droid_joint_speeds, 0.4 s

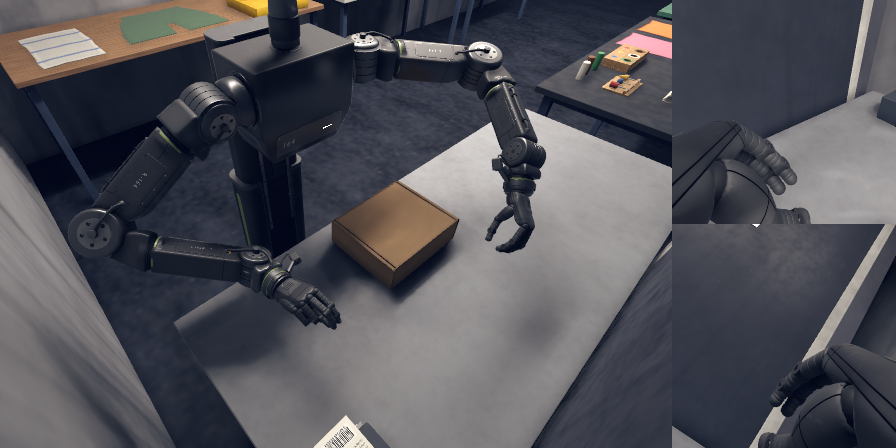R joints -7 64 -35 127 -66 -45 118, 471 -238 162, 82 16 -55, 56 0 83, 21, tips 12 23 104, 20 56 105, 5 57 105, -9 34 55, -18 33 50. L joints 86 54 -102 92 115 -27 17, 576 153 188, -16 -59 -79, -97 26 0, 20, tips 13 -23 105, 18 -55 105, 4 -56 105, -10 -56 102, -23 -58 92. Torso joints 758. Base. Camera 742 -477 796, -52 47 -71, 67 75 1

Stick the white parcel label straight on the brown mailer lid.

[0.00, -0.04, 0.04, -0.21, -0.17, 0.04, 0.23, 0.74, 0.000, 0.000, 0.000, 0.000, 0.000, 0.000, 0.000, 0.000, 0.000, 0.000, 0.000, 0.000, 0.000, 0.000, 0.000, 0.00, 0.00, 0.00, 0.00, 0.00, 0.00, 0.00, 0.75, 0.000, 0.000, 0.000, 0.000, 0.000, 0.000, 0.000, 0.000, 0.000, 0.000, 0.000, 0.000, 0.000, 0.000, 0.000, 0.000, 0.000, 0.000, 0.000]
